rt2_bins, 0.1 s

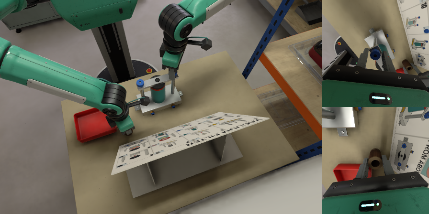R 582 -52 54, 0 0 -100, 98 18 0, 35. L 494 171 176, 0 0 -100, 78 -62 0, 36. Base. Camera 888 -3 745, -44 13 -89, 34 94 -3

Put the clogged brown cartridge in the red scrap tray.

0 128 128 128 128 128 128 196 128 128 128 127 127 173 171 128 128 128
